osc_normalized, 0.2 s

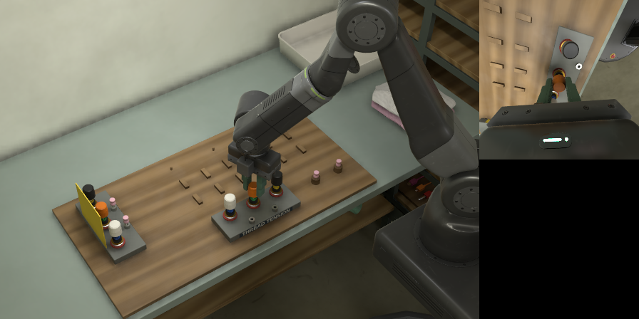R 410 279 873, 0 0 -100, -94 -35 0, 25. Base. Camera -524 936 2091, 59 -39 -70, -55 -83 0

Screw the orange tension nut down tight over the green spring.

[-0.001, -0.001, -0.007, 0.000, -0.001, -0.663, 0.72, 0.000, 0.000, 0.000]
